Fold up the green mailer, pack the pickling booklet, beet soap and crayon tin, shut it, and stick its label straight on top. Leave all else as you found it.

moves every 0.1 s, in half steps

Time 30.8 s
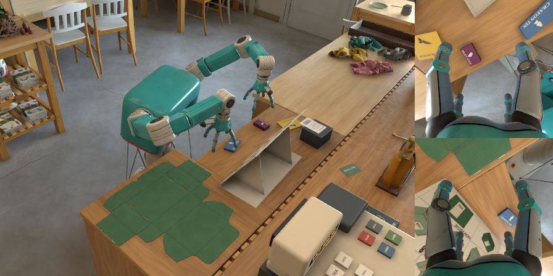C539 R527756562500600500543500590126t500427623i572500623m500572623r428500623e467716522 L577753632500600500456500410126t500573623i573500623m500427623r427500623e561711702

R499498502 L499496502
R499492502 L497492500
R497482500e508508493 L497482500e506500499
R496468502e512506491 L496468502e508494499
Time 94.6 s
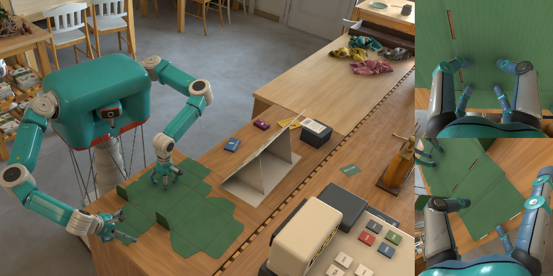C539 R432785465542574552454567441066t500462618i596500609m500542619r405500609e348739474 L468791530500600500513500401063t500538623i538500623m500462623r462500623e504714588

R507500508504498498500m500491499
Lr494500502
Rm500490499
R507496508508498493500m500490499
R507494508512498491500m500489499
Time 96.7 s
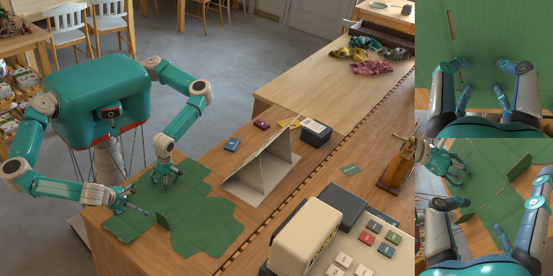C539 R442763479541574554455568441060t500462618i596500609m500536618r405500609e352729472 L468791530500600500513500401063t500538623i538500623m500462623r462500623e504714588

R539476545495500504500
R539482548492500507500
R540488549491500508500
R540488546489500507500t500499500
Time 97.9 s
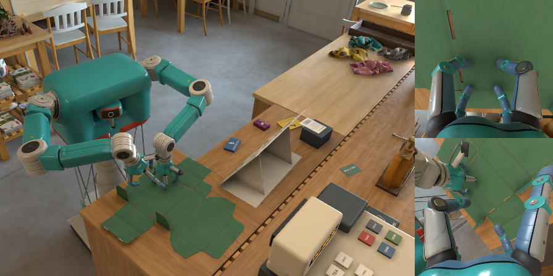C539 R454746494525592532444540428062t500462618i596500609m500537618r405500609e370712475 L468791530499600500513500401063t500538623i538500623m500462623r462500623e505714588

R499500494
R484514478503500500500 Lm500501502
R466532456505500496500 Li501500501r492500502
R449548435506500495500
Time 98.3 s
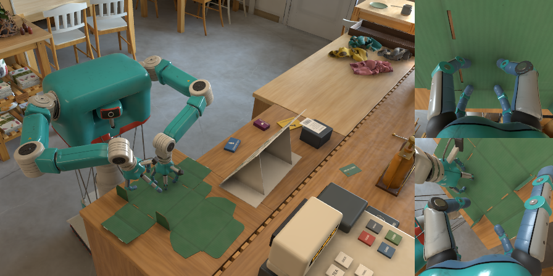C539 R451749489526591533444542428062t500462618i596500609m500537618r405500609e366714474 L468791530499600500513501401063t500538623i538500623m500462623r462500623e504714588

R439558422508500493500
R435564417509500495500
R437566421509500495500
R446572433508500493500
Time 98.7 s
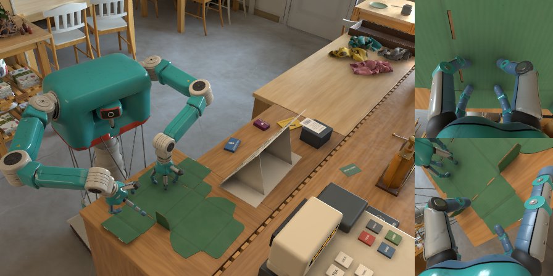C539 R438762472530587539446549431062t500462618i596500609m500537618r405500609e353722472 L468791530499600501513501401062t500538623i538500623m500462623r462500623e504714588

R454578445508500493500
R468580460508500493500 Lm500500501
R479580471508500493500
R491570485506500495500
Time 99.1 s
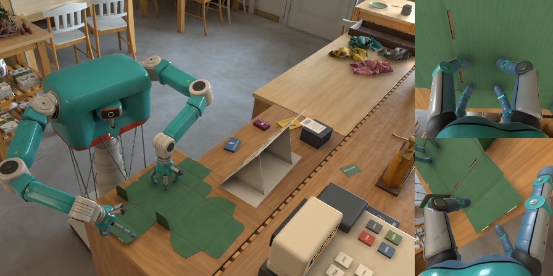C539 R430780463534583544449556434062t500462618i596500609m500537618r405500609e348732472 L468791530499600501513501401062t500538623i538500623m500462623r462500623e504714588

R503552500505500496500
R512526514505500496500
R517506521506500495500
R515494517509500492500
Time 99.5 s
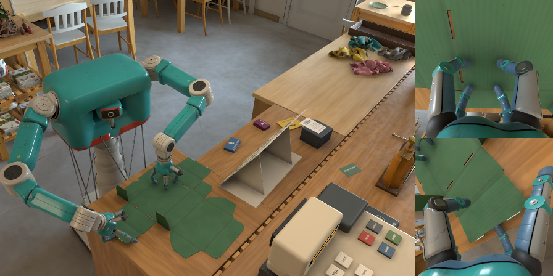C539 R432787465537580548451560437062t500462618i596500609m500537618r405500609e349737474 L468791530499600500513501401062t500538623i538500623m500462623r462500623e504714588

R511492511512500491500
R507490508513500490500 Lm500501500
R505488504512500491500
R503484502506500495500
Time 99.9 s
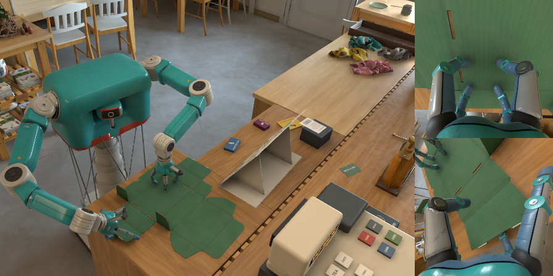C539 R434785467542573554455569443062t500462618i596500609m500538618r405500609e349739474 L468791530499600500513500401062t500538623i538500623m500462623r462500623e504714588

R505478504
R505472506 Lm500500501
R507468508
R510466510
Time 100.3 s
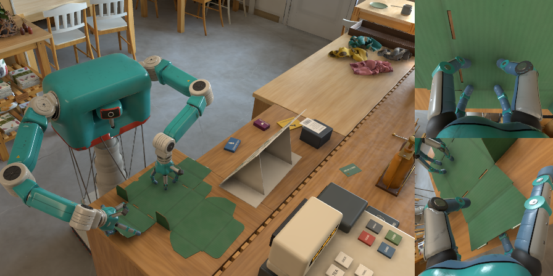C539 R435779469542572555456569443063t500462618i596500609m500538618r405500609e348737474 L468791530499600500513500401063t500538623i538500623m500462623r462500623e505714588

R513466513e504482495
R515466517e504480495 Lr491500501
R517464521
R524458528m500497500
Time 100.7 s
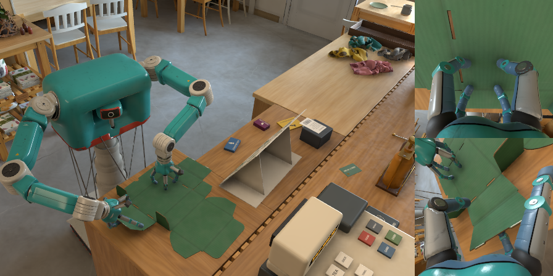C539 R438772472542572555456569443064t500462618i596500609m500540618r405500609e349733473 L468791530499600500513500401063t500538623i538500623m500462623r462500623e505714588

R530456536499500502500
R537454541498500503500
R537458544498500503500
R539464545495500504500m500497501
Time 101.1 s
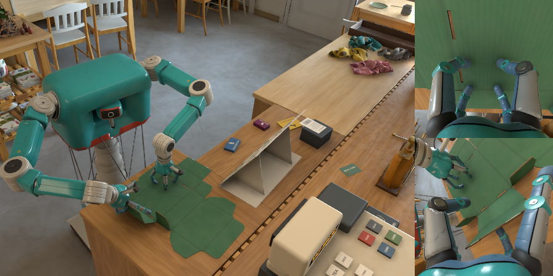C539 R444762481541574554455567442063t500462618i596500609m500538618r405500609e353729472 L468791530500600500513500401063t500538623i538500623m500462623r462500623e504714588

R542472547494500505500
R544480551492500507500 Lr491500502
R542486550488500509500m500498500
R528470532485500513500
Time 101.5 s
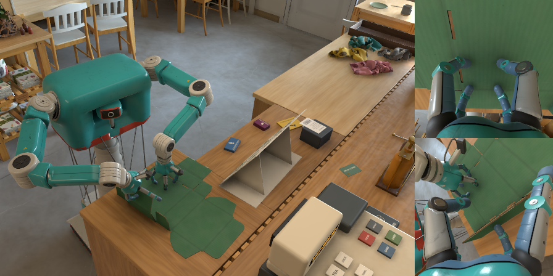C539 R453758492537579548451561437062t500462618i596500609m500537619r405500609e361724473 L468791530500600500513500401063t500538623i538500623m500462623r462500623e504714588

R513448513479500517500
R505440504477500517500
R505446504477500517500m500499499
R504466501486500512500m500500499 Lm500501501
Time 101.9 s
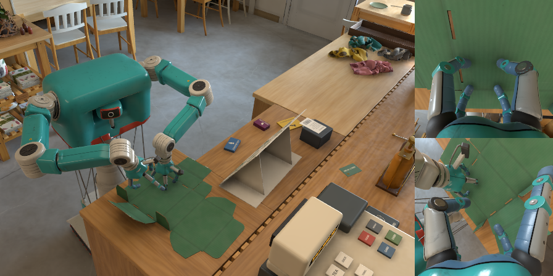C539 R454747494527590534445544429060t500462618i596500609m500536618r405500609e369712475 L468791530500600500513500401063t500538623i538500623m500462623r462500623e504714588

Rm500501500
R500498497m500502500
hold
hold
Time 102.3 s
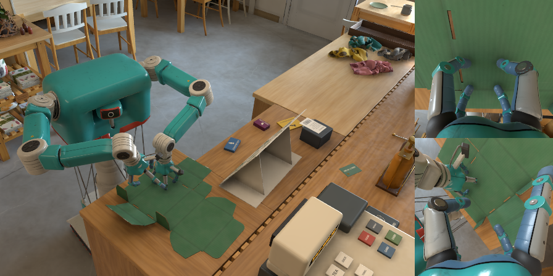C539 R454746494525591533444541428062t500462618i596500609m500537618r405500609e370711475 L468791530500600500513500401063t500538623i538500623m500462623r462500623e504714588

hold
L499492502
L500460503
L509426502497508500500r498500501
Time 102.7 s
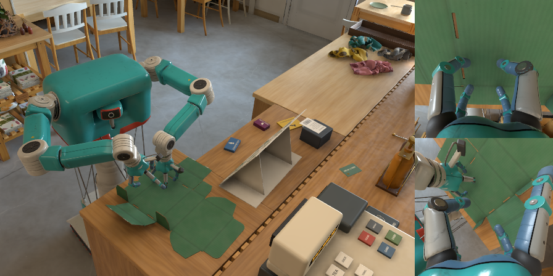C539 R455746493525591533444541428062t500462618i596500609m500538618r405500609e370711475 L468786530500600500513500401062t500538623i539500624m500463624r454500625e505712588

L522410507494520501500i499500500m500500499r506500499
R498498503 L550410514492542501500r507500498
L575414518489560504500r506500498
L579424518491562505500m500499500r503500499
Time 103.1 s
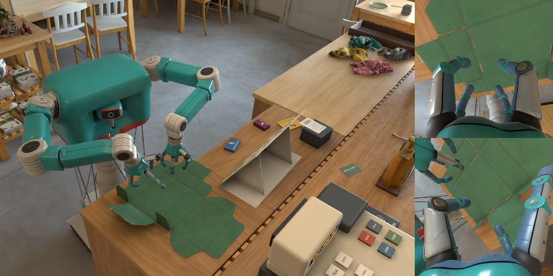C539 R455746493525591533444541428062t500462618i596500609m500538618r405500609e370711475 L481768532496600494479493402062t500538623i538500624m500463623r461500623e512703598

L563440516492552504500
L534466509496530502500
hold
hold
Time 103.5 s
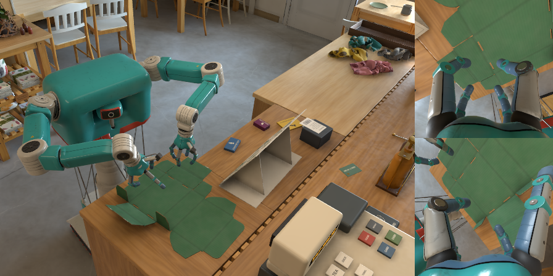C539 R455746493525591533444541428062t500462618i596500609m500538618r405500609e370711475 L487762534494600492462490408062t500538623i538500624m500462623r462500623e516701606

hold
L499498502
hold
Rt500498501i499500501m500502501r500500499
Rt500490505i494500505m500510505r505500504
Rt500478506i485500510m500519506r514500509
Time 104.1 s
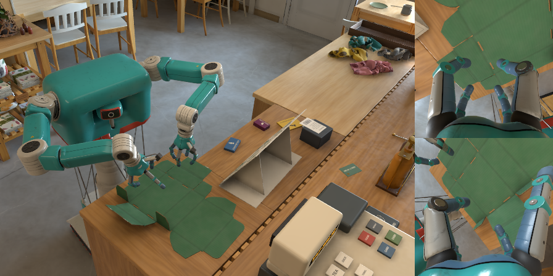C539 R455746494525591533444541428068t500459620i595500610m500540620r407500611e370711475 L487762534494600492462491408062t500538623i538500624m500462623r462500623e516701606

Rt500472504i480500513m500526505r518500511
Rt500476500i482500510m500523501r516500508
Rt500486499m500518499r509500504
Rt500493499r503500500
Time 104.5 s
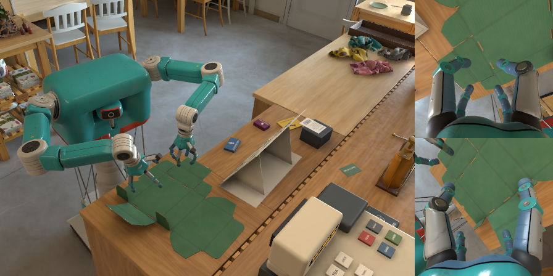C539 R455746494525591533444541428125t500430623i575500622m500568624r429500625e370711475 L487762534494600492462491408062t500538623i538500624m500462623r462500623e516701606

Rr499500498
Rt500499500r497500498
Rr496500497 Lt500501501i503500500m500498501r497500501
Rr496500497 Lt500510503i517500501m500490502r485500502
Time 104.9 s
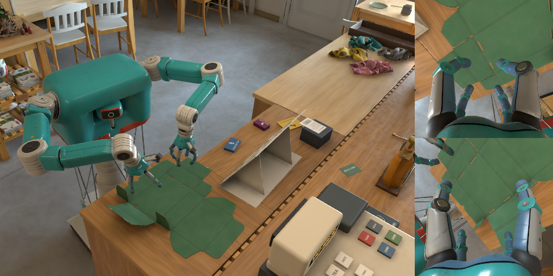C539 R455746494525591533444541428126t500427623i573500623m500573623r432500626e370711475 L487762534494600492462491408063t500538623i538500624m500462623r462500623e516701606

Rr496500497 Lt500522503i539500497m500477502r467500500
Rr496500497 Lt500527501i551500487m500470500r455500492
Rr496500497 Lt500524498i538500487m500474498r460500487
Rr496500497 Li521500489r472500485
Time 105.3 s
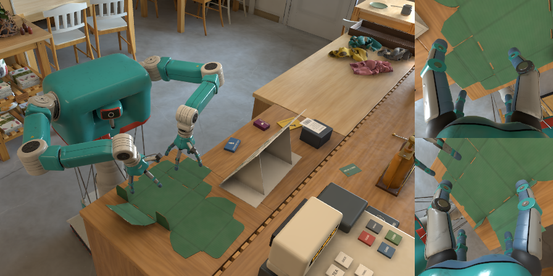C539 R455746494525591533444541428126t500427623i573500623m500573623r432500626e370711475 L487762534494600492462491408118t500565625i584500617m500434625r420500620e516701606

Rr496500497 Lt500508498i509500493r485500490
Rr495500497 Li506500495r491500493
Rr495500497 Li505500496
R502502501498506503500t500509500i491500500m500491500r504500497 L503498500497504500500t500491500i504500497m500508500
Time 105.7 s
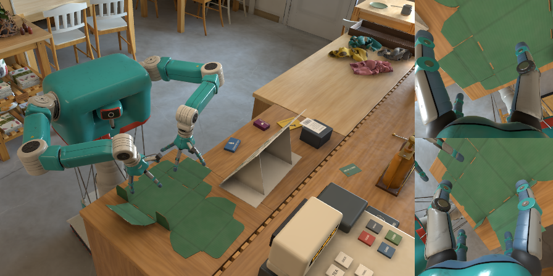C539 R455746494525591533444541428126t500427623i573500623m500573623r432500626e370711475 L487762534494600492462491408126t500573623i594500610m500428624r404500609e516701606

R508510503495518509500t500512500i488500500m500488500r508500497 L512502497494508501500t500488500m500511500
R514516505493526512500t500511500i488500500 L520506497494512501500t500489499m500510499
R516518505492528514500t500509499i489500499m500490499r504500497 L521508496494514501500t500492499m500509499
R516520505492528514500t500507500i489500500m500490500r508500499 L519508495494514501500t500493499m500510499
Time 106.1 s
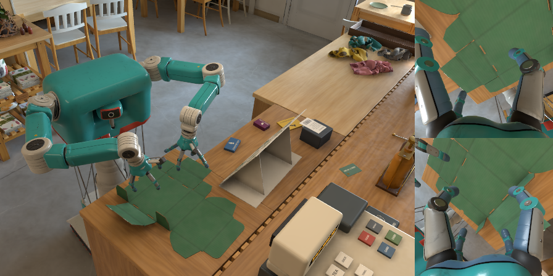C539 R457750494522594525430533436107t500440623i559500623m500560623r440500624e373710477 L490764533492599489455487412107t500560623i596500608m500440623r405500609e517703607

R515518504492528514500t500506500i488500500m500489500r510500500 L519508495496512499500t500494500m500511500
R516518505490528513500t500506500i488500500m500488500r511500500 L521506496496512499500t500495500m500512500
R515518504490528513500t500506500i488500500m500489500r511500500 L521506496494514501500t500494500m500512499
R515518504492528514500t500507500i489500500m500489500r511500500 L521506496496514502500t500493500m500512496
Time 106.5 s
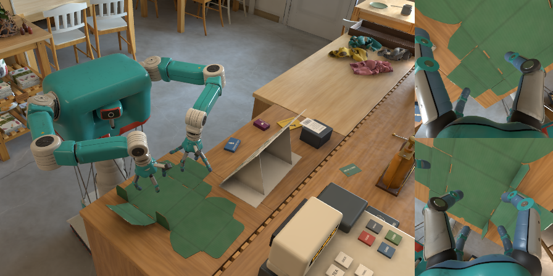C539 R461754494516598515415521451086t500448623i546500623m500547623r452500624e380708479 L495766531491599486446484417086t500553623i596500608m500453623r405500609e518706609

R515518504492528514500t500507500i495500500m500495500r511500500 L519508495496514502500t500492500m500505499
R515518504492528514500t500508500i495500500m500495500r505500500 L518508493494514501500t500492500m500505496
R515518504492528514500t500508500m500496500r504500500 L519506495494512501500t500492498
R516520505493526512500t500501500i494500499m500494499r506500499 L520506497494512501500t500495498
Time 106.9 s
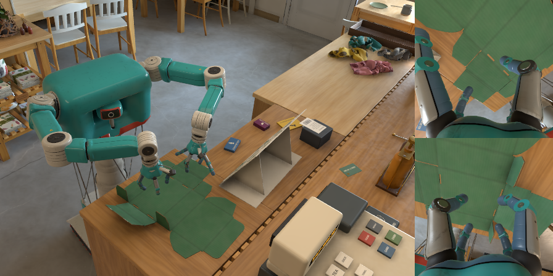C539 R464759495508599506405510469070t500457623i539500623m500540623r460500624e387708483 L499768530489598484439480424068t500543623i596500608m500461619r405500609e519708610

R514522505493522509500t500510498i481500495m500480495r519500495 L518508496494512501500t500495496
R510524503493520509500t500502499i497500499m500497499r503500499 L516510495496512499500t500498500i499500501m500504499r499500499
R506526502494516508500t500512498i489500498m500488497r511500497 L516512495496510499500t500494499i497500502m500508498r501500501
R505530504496512505500t500500501i510500502m500509502r491500502 L516512495497510500500t500499498i500500501m500499500r499500499
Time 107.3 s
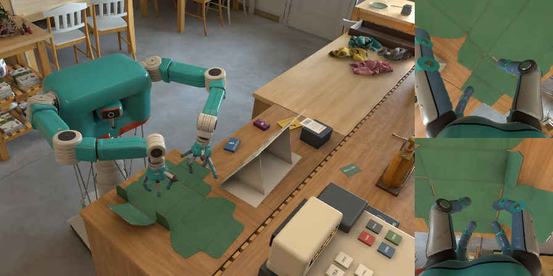C539 R466765495501600501401501484053t500463622i529500621m500530621r470500622e393709487 L503771529487597482432478430060t500538621i596500609m500465617r405500610e520711610

R503532502498506503500 L515514497497508500500m500497501
R502534501499504502500 L512516497497506500500
R499536502 L512518497497506500500
R499538502r498500500 L511520496r498500498
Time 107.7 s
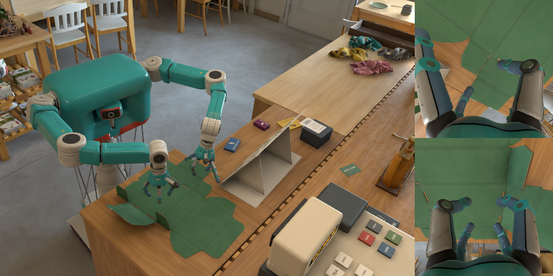C539 R467773495500600500401500487060t500463623i537500623m500537623r463500623e395713488 L507775528485597480429476434062t500538618i596500609m500462618r405500610e520714610

R499538502 L508524496
R499536502 L508526499500502500500
R499536502 L506526499
R499536502 L506528499
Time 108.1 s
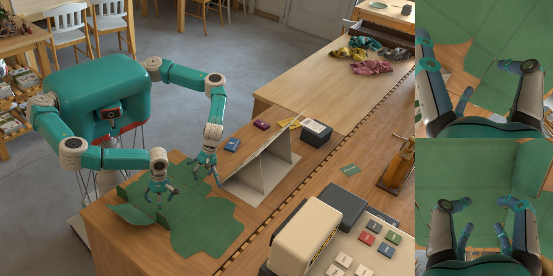C539 R467781495500600500401500487061t500463623i538500623m500537623r463500623e395718488 L508781527485597481428476435062t500538618i596500609m500462618r405500610e520717609

R499538502 L506530499
R499536502 L504536498
R497532500 L500542497
R497530500 L498536499
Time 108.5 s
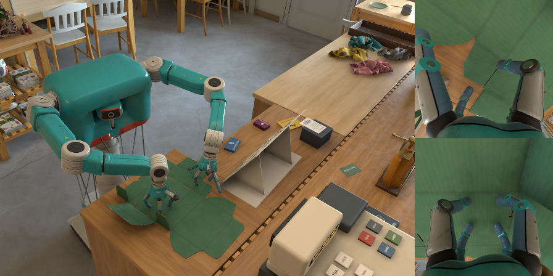C539 R467790495500600500401500487061t500463623i538500623m500537623r463500623e396723489 L509789526485597481428476435062t500538618i596500609m500462618r405500610e519722608

R499528502 L500516500
R499530502t500499500
R499530502i500500501
Rm500500501
Rt500498501r499500502
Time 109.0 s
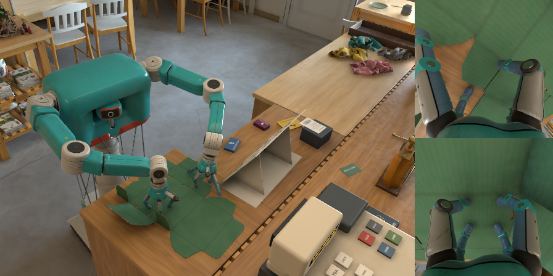C539 R467790495501600500401501487061t500463623i538500622m500538622r462500622e396723489 L509791527485597480428476435062t500538618i596500609m500462618r405500610e519724608

Rm500500502
hold
L502500497
Rt500497501r499500502 L504500495
Ri500500502 L504502495
hold
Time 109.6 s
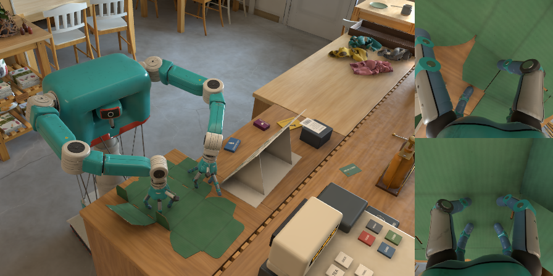C539 R467790495500600500401500487061t500463623i538500623m500538623r463500623e396723489 L509791526485597480428476435062t500538618i596500609m500462618r405500610e518724607

Rr499500502
hold
hold
Rt500497500m500501501 L499498494495500504500
Rr498500502 L496494492488500509500
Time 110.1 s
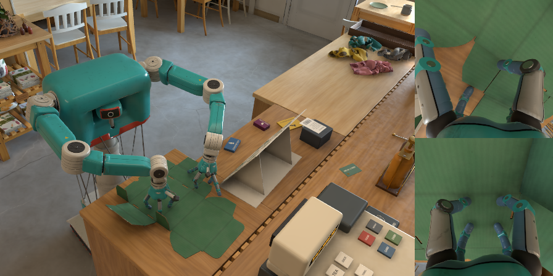C539 R467790495500600500401500487062t500462623i538500623m500537623r463500623e396723489 L509791526484596478428473436062t500538618i596500609m500462618r405500610e519724608

R499530502 L493492492485500513500
R499528502t500498501 L493492492483500515500
Rt500499501i501500501 L495494494479500517500
L498492496475500519500
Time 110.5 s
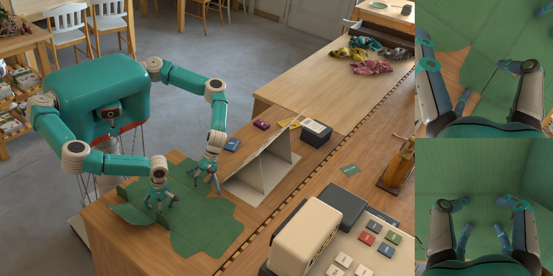C539 R467790495500600500401500487064t500460624i538500623m500537623r463500623e396723489 L508789525474590465432457440068t500538618i596500609m500456618r405500610e521727613

Rt500500501 L501494498474502520500m500507499
Rt500501500 L501494498476502522500m500509499
Rr497500502 L501494498476502522500m500510499
Ri501500500 L503494500473502522500m500511499
